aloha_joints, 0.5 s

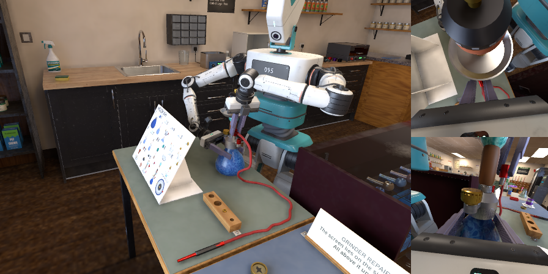R joints 55 47 -101 96 -3 40 -132, 346 8 100, -9 99 -14, 100 9 0, 86. L joints 89 32 -84 105 -76 83 135, 390 35 228, -15 -28 -95, -88 47 0, 19. Torso joints 380. Base. Camera 1220 720 687, -63 -66 -42, -73 68 3
[1.561, 0.558, -1.458, 1.836, -1.323, 1.444, 2.362, 0.15, 0.953, 0.818, -1.768, 1.667, -0.047, 0.695, -2.300, 0.67, 0.380, 0.000, 0.000, 0.000]

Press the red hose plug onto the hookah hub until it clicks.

[1.560, 0.604, -1.452, 1.932, -1.320, 1.436, 2.414, 0.00, 0.949, 0.820, -1.769, 1.665, -0.048, 0.692, -2.302, 0.63, 0.380, 0.000, 0.000, 0.000]
